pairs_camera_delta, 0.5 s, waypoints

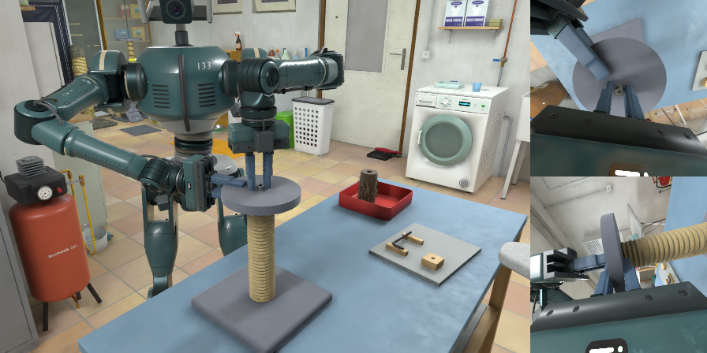R -51 28 798, 92 15 -37, 0 93 37, 18. L -12 13 777, 1 93 36, 96 -11 27, 20. Base. Camera 587, -1 -93 -36

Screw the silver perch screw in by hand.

R: position x=+0 y=-2 z=+0 rotation rx=-0.3 ry=+0.0 rz=-0.2 grip=-18 | L: position x=+0 y=-1 z=+0 rotation rx=-0.6 ry=-63.5 rz=-24.7 | base forward=+0 left=+0 turn_left=+0.0
